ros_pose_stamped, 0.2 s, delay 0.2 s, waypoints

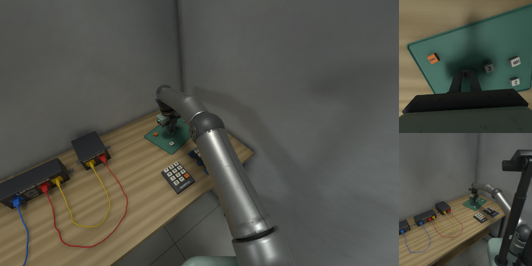R 691 302 23, 0 0 -100, 69 -73 0, 18. Base. Head 0 45. Camera 14 151 682, 71 0 -71, 1 -100 0
pose: {position: {x: 0.6907, y: 0.3021, z: 0.0229}, orientation: {x: 0.929, y: 0.369, z: 0.000, w: 0.001}}
gripper: {position: 0.0178}
base: {forward: 0.0000, left: 0.0000, turn_left: 0.000}
head: {pan: 0.006, tilt: 0.784}

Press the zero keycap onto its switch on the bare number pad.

pose: {position: {x: 0.6857, y: 0.2921, z: 0.0379}, orientation: {x: 0.931, y: 0.365, z: 0.007, w: 0.001}}
gripper: {position: 0.0001}
base: {forward: -0.0005, left: 0.0004, turn_left: 0.000}
head: {pan: 0.009, tilt: 0.781}
